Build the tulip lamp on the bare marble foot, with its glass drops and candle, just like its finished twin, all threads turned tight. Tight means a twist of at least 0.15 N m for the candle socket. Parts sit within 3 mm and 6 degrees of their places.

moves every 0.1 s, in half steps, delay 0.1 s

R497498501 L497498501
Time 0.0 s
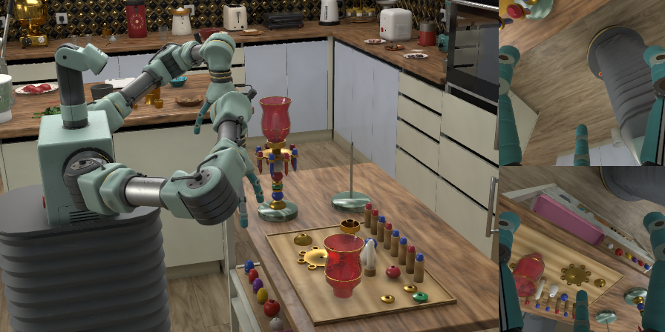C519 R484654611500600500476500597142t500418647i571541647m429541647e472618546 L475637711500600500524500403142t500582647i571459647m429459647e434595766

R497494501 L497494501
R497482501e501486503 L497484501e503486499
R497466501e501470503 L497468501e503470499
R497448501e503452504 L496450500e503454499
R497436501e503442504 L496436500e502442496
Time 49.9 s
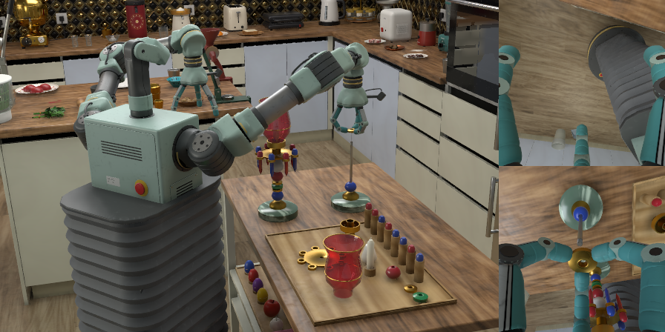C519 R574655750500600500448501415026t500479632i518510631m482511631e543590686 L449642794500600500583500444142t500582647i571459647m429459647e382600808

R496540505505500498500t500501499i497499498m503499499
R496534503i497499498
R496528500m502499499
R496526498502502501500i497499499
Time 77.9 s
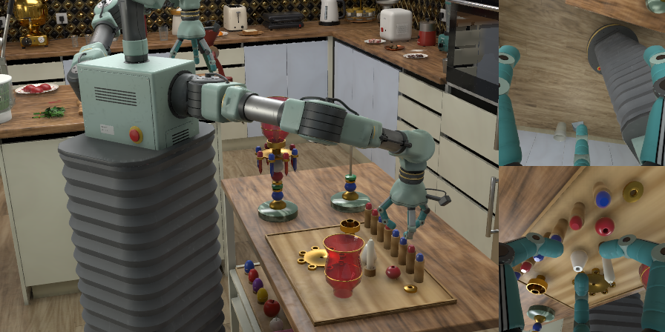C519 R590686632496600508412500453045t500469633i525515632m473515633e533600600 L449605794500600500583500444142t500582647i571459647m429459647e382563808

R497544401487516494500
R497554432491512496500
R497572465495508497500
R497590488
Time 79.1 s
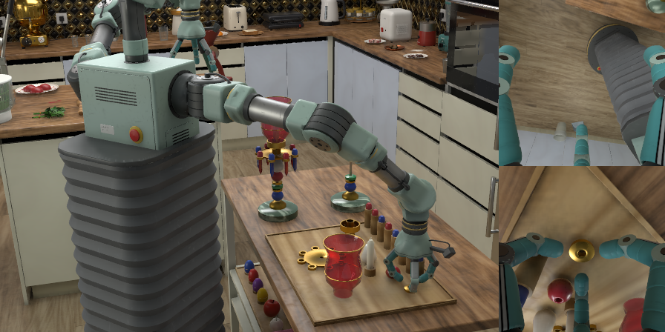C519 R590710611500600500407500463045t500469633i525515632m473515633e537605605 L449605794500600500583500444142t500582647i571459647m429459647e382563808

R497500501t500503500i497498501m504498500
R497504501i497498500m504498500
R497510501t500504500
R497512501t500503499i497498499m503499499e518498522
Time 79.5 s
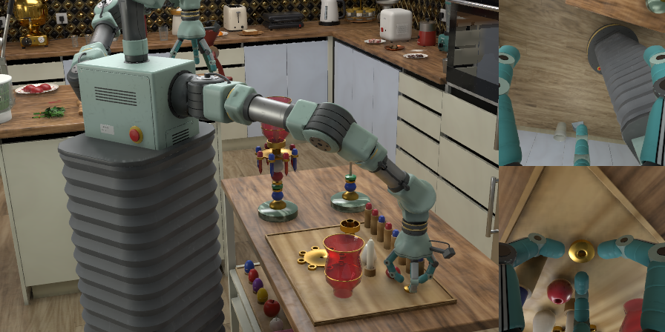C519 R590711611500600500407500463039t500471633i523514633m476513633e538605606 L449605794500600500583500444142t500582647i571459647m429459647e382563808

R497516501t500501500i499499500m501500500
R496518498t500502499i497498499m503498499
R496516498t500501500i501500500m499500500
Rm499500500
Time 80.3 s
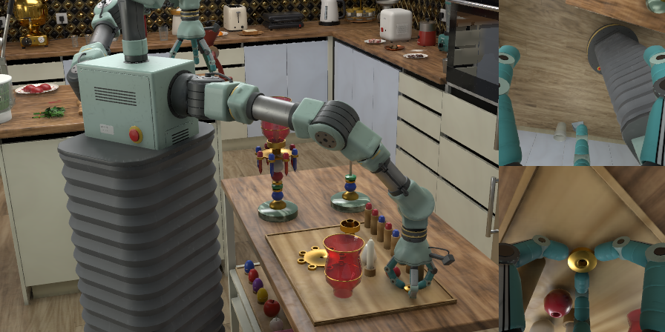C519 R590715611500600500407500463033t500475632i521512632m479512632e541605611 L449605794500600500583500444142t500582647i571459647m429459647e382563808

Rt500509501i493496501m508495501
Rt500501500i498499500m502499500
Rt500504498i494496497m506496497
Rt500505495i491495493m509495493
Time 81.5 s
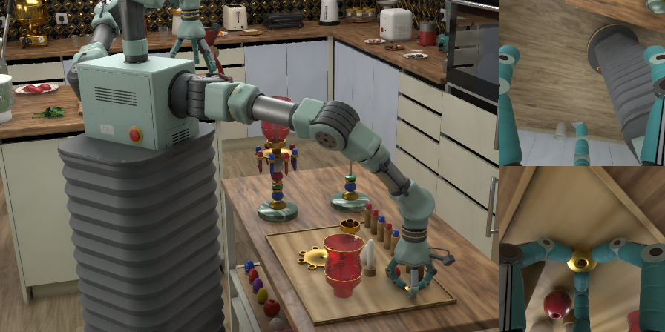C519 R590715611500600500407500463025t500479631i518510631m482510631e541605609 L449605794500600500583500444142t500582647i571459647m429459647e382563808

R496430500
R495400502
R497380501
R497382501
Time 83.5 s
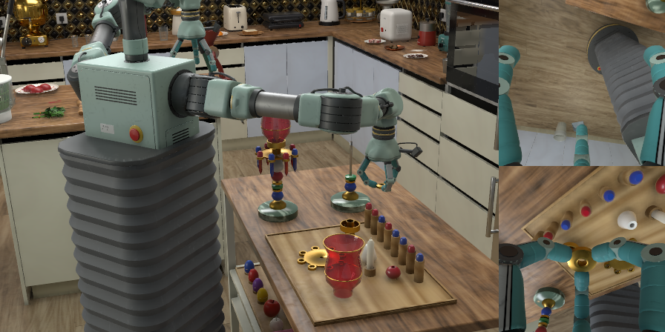C519 R583670677500600500422500437025t500479631i518510631m482510631e546600617 L449605794500600500583500444142t500582647i571459647m429459647e382563808

R479458634500480500500
R481456635500482500500
R479456634500482500500e537502620
R479456634500482500500
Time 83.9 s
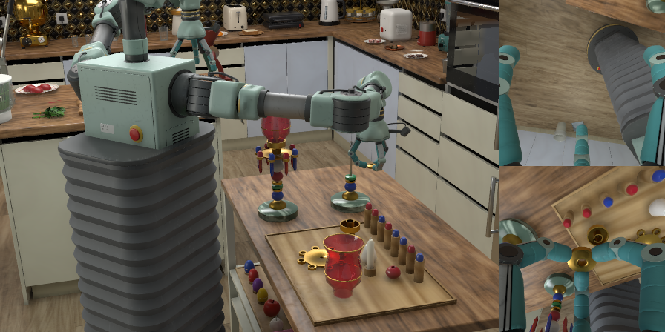C519 R580663703500600500431499428025t500479631i518510631m482510631e555604639 L449605794500600500583500444142t500582647i571459647m429459647e382563808

R479456634501482498500
R479454634501482498500
R480454633501482498500
R481456631500482500500
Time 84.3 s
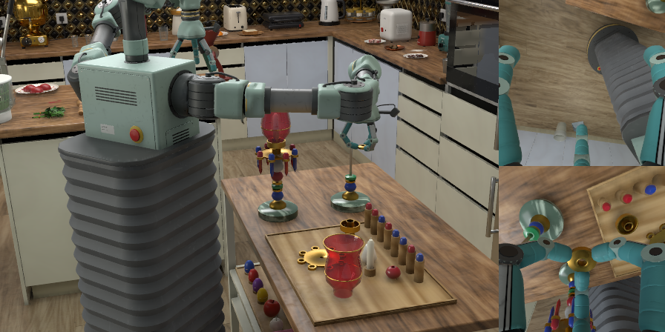C519 R577657723500600500438500422025t500479631i518510631m482510631e558602655 L449605794500600500583500444142t500582647i571459647m429459647e382563808

R481462626500484500500
R482474605500486500500
R486490580501490498500
R492508545503492499500
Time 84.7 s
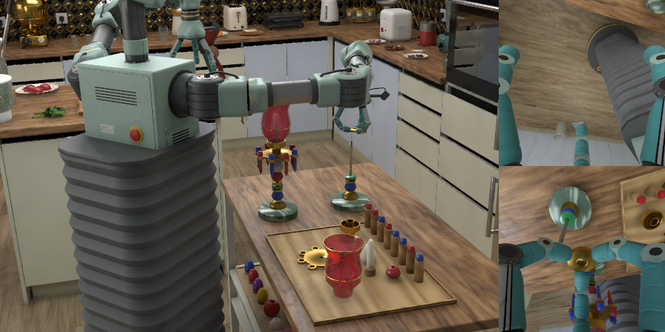C519 R574651746500600499447499416025t500479631i518510631m482510631e557598679 L449605794500600500583500444142t500582647i571459647m429459647e382563808

R495522520
R496522503
hold
hold
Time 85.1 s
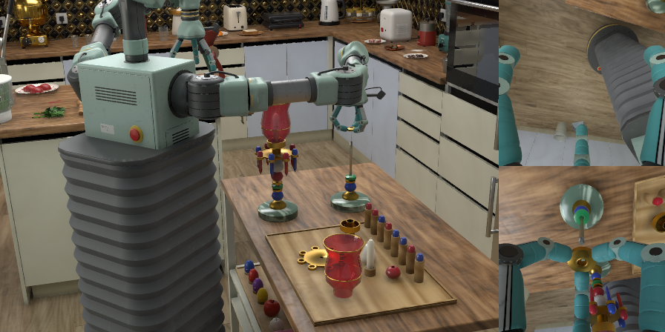C519 R574654751500600500449500414025t500479631i518510631m482510631e557600682 L449605794500600500583500444142t500582647i571459647m429459647e382563808

hold
hold
R496512500t500504498i492496496m506497497
R494526499t500503499i494497497m504498498
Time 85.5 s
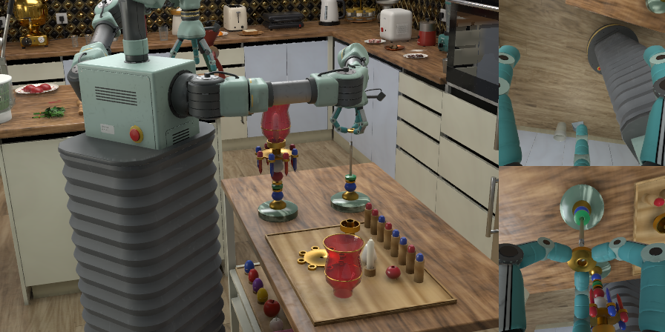C519 R574654751500600501449500414025t500479631i518510631m482510631e557601682 L449605794500600500583500444142t500582647i571459647m429459647e382563808

R494536499502500501500t500502499i495498498m503498499
R494534499t500502499i496498498m503499499
R496530498t500502499i497499499m503499499
R496526498m503499499
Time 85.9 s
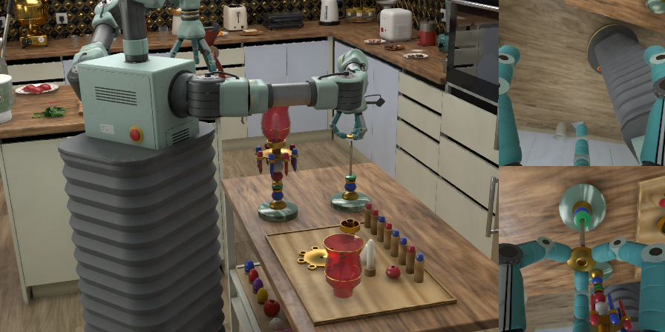C519 R573660751499600501449501414026t500479632i518510632m481510632e557604681 L449605794500600500583500444142t500582647i571459647m429459647e382563808

R496528498504500502500t500501500i498499499m502499499
R496530500511500505500
R496534500522500510500
R496534500530500517500
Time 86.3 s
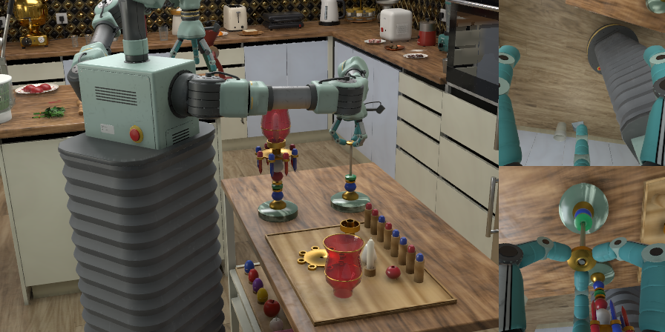C519 R573665751498600503449502414027t500478632i519511632m481510632e557607680 L449605794500600500583500444142t500582647i571459647m429459647e382563808

R496538500537500520500
R496538500541500522500
R495540502542500523500t500501499m501500499
R495538502542500523500
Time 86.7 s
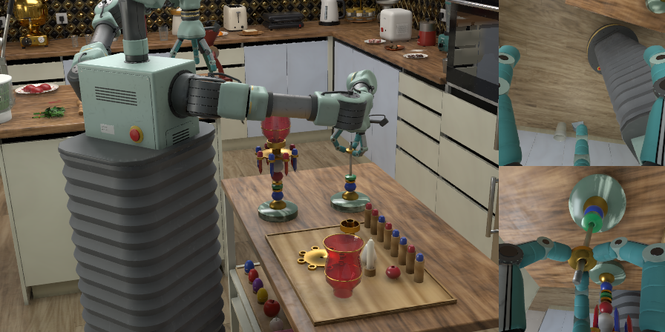C519 R573672751488597522448513416027t500478632i519511632m481511632e557615671 L449605794500600500583500444142t500582647i571459647m429459647e382563808

R496538503537500520500
R496536503532500518500i498498499
R497546501522502510500
R496554498511502505500t500501500i499499500m502499499
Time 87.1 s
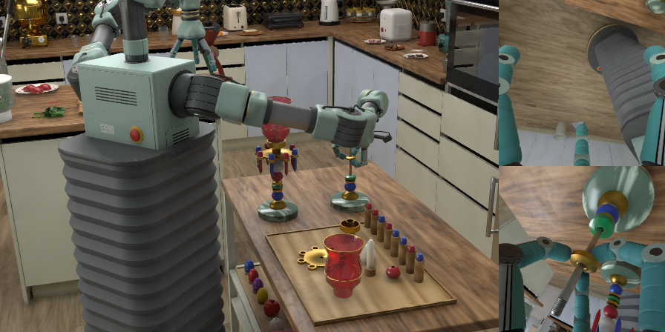C519 R572678753476587542446524420026t500479632i517510631m482511632e555624664 L449605794500600500583500444142t500582647i571459647m429459647e382563808

R497554496
R496542498t500501500
R496524498i498499500
Rt500502500m502499500
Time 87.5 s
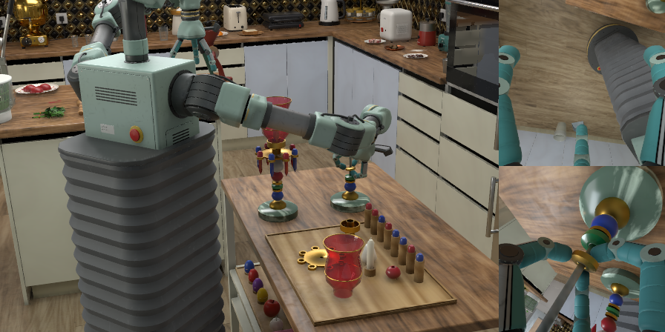C519 R572687753474585547445527421024t500479632i517510631m483510631e554629663 L449605794500600500583500444142t500582647i571459647m429459647e382563808

hold
Ri500500501
R496500498
Rt500501499
Ri500500499m501500500
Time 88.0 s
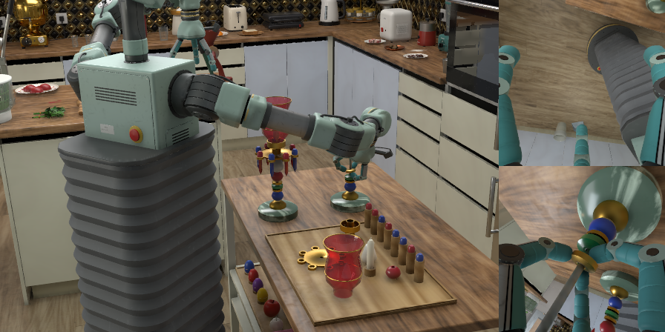C519 R572688753475585547445527421023t500480632i516509631m483510632e554629663 L449605794500600500583500444142t500582647i571459647m429459647e382563808

R496502498t500499500i501500500m499500500
R498500495t500498500i502501500m498501500
R500498491t500496500i503502500m497502500
R504492482t500495501i505503501m496503500
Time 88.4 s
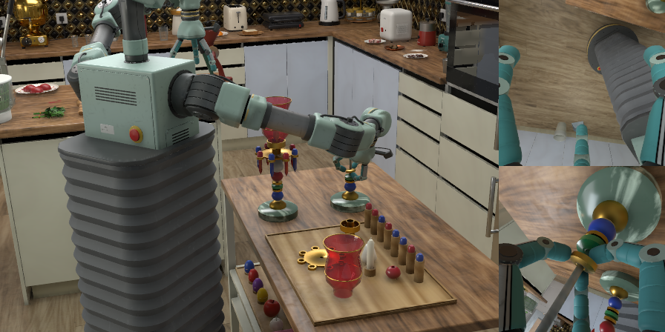C519 R572689753475585547445527421025t500478632i516509630m481510632e554629663 L449605794500600500583500444142t500582647i571459647m429459647e382563808

R510484476t500493500i509505501m494505500
R516470463t500495500i508505502m495503501
R523456453t500498500i505503502
R525442448
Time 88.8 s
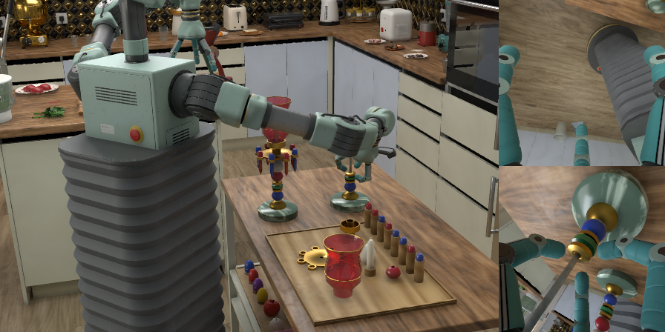C519 R575686748475585547445527421041t500471633i524514632m476514632e554628660 L449605794500600500583500444142t500582647i571459647m429459647e382563808

R524436450
R518438458
R513448469
R507466481
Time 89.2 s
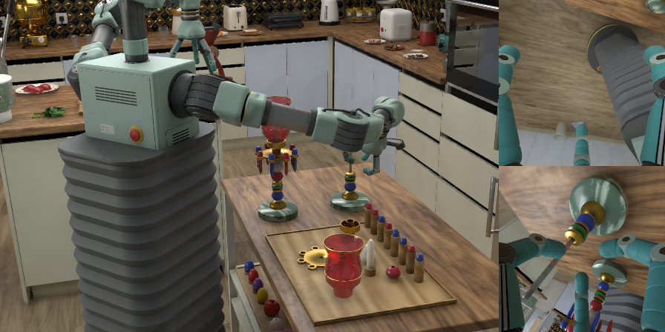C519 R579677740475585547445527421042t500471633i526515633m475514633e555622654 L449605794500600500583500444142t500582647i571459647m429459647e382563808

hold
hold
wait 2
Rt500494505i505503505m495504505
Rt500480513i519511514m480512514
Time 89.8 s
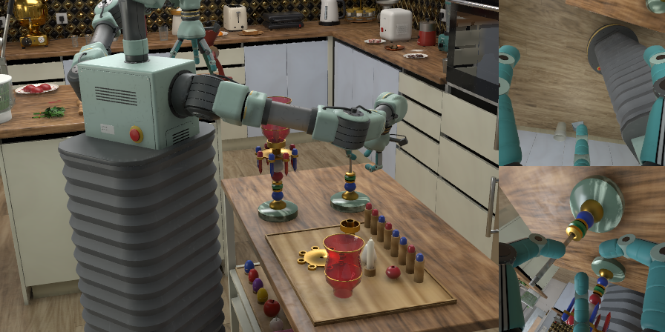C519 R580674739475585547445527421042t500471633i526515633m475514633e555620652 L449605794500600500583500444142t500582647i571459647m429459647e382563808

Rt500461514i530518514m469518514
Rt500460508i535520508m465520508
Rt500469501
R496496498t500483498i516509498m484509498
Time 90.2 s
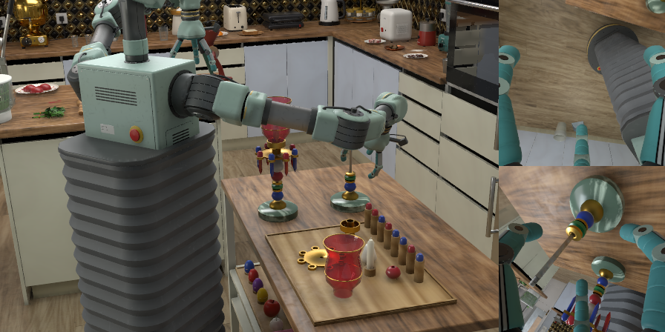C519 R580674739475585547445527421112t500435648i555532648m445532648e555620652 L449605794500600500583500444142t500582647i571459647m429459647e382563808

hold
hold
Rm498501500
Rt500501500i499500500m501500500
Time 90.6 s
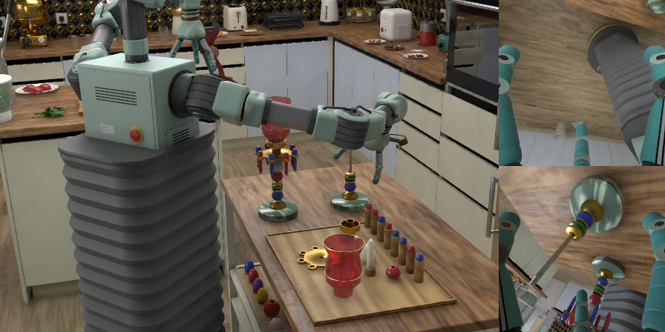C519 R580674738475585547445527421142t500418646i570540647m429541646e555620652 L449605794500600500583500444142t500582647i571459647m429459647e382563808

R497494488498500499500t500514500i492495500m509495500
R498492468496498498500t500513500i490494500m511494500
R497490461495498497500t500511500i491494500m510494500
R497492470t500506500i491495500m510494500
R497486461495498496500t500505500i490495500m510494500
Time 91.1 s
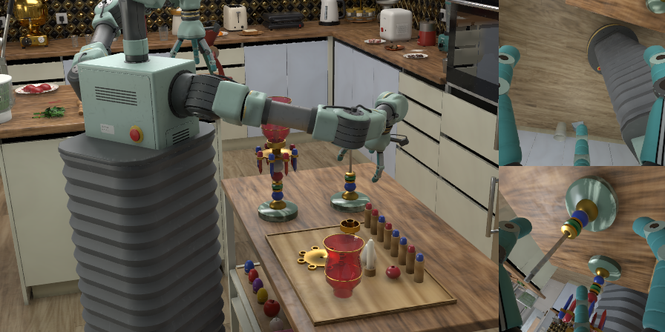C519 R580673735475586545445526420122t500431647i560535647m440535647e555619649 L449605794500600500583500444142t500582647i571459647m429459647e382563808

R498476430492498494500t500505500i491495500m510494500
R499464393489498490500t500506500i491495500m510494500
R498458372487496489500t500507500i491494500m510494500
R497458363485496490500t500508500i490494500m510494500
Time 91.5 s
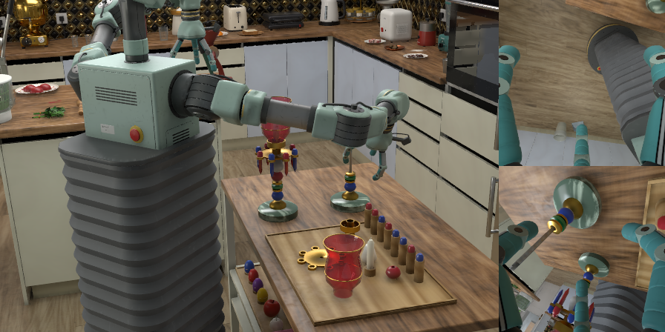C519 R581670725477588541447524419100t500438647i549529647m452528647e554615641 L449605794500600500583500444142t500582647i571459647m429459647e382563808

R497462363485496490500t500508500i490494500m510494500
R499466364485496490500t500508500i490494500m510494500
R499472364485496490500t500508500i489494500m511494500
R500476362485496490500t500510500i489494500m510494500
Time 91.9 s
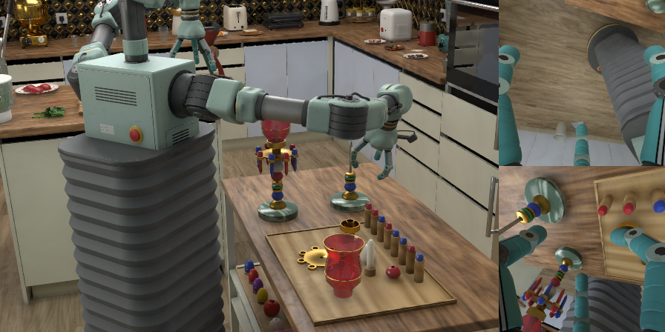C519 R581664701482593533450521416075t500448647i538522647m464521647e550604624 L449605794500600500583500444142t500582647i571459647m429459647e382563808

R500482362485496490500t500512500i495497500m505497500
R498488361485496490500t500512500i495497500m504498500
R499496360485494490500t500512500
R499506360482494491500t500504499i492495498m507496498
